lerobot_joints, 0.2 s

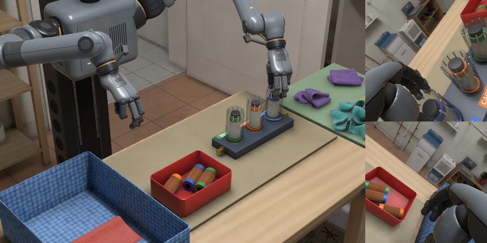R joints 73 88 -52 113 -100 73 -134, 537 -206 1078, 0 0 -100, 100 0 0, 48, tips 17 14 124, 26 79 125, 6 79 125, -13 40 66. L joints 109 96 -118 110 105 -35 1, 591 349 984, 0 1 -100, -90 44 0, 50, tips 17 -13 123, 27 -79 125, 6 -79 125, -14 -43 56. Torso joints 611. Base. Camera 1738 -1018 1990, -64 54 -54, 65 76 -1
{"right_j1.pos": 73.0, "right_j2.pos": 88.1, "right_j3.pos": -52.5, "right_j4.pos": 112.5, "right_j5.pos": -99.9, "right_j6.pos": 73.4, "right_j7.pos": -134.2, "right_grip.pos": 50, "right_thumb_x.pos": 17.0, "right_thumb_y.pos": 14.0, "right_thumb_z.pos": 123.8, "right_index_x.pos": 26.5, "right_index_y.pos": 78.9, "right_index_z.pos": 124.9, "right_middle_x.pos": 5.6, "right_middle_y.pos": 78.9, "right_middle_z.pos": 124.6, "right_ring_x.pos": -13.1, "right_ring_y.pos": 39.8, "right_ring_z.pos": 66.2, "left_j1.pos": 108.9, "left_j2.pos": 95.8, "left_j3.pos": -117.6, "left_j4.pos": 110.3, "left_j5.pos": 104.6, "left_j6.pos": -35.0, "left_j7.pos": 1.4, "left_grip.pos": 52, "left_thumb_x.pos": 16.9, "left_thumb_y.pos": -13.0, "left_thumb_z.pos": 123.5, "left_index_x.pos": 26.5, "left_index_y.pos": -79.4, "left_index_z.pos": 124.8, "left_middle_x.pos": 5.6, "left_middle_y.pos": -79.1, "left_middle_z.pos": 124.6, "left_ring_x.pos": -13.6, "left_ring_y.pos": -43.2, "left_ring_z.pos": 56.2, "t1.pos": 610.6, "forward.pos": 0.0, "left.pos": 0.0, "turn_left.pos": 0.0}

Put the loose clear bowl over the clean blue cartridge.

{"right_j1.pos": 73.0, "right_j2.pos": 87.9, "right_j3.pos": -52.5, "right_j4.pos": 112.5, "right_j5.pos": -100.0, "right_j6.pos": 73.4, "right_j7.pos": -134.1, "right_grip.pos": 50, "right_thumb_x.pos": 17.0, "right_thumb_y.pos": 13.7, "right_thumb_z.pos": 124.1, "right_index_x.pos": 26.2, "right_index_y.pos": 78.9, "right_index_z.pos": 124.9, "right_middle_x.pos": 5.6, "right_middle_y.pos": 79.3, "right_middle_z.pos": 124.6, "right_ring_x.pos": -13.3, "right_ring_y.pos": 40.0, "right_ring_z.pos": 65.7, "left_j1.pos": 95.0, "left_j2.pos": 93.1, "left_j3.pos": -99.9, "left_j4.pos": 100.6, "left_j5.pos": 125.0, "left_j6.pos": -44.9, "left_j7.pos": -31.6, "left_grip.pos": 36, "left_thumb_x.pos": 18.8, "left_thumb_y.pos": -35.6, "left_thumb_z.pos": 119.6, "left_index_x.pos": 25.5, "left_index_y.pos": -67.9, "left_index_z.pos": 123.5, "left_middle_x.pos": 5.6, "left_middle_y.pos": -66.9, "left_middle_z.pos": 121.3, "left_ring_x.pos": -13.5, "left_ring_y.pos": -43.3, "left_ring_z.pos": 56.2, "t1.pos": 611.5, "forward.pos": -0.1, "left.pos": 0.0, "turn_left.pos": 0.0}
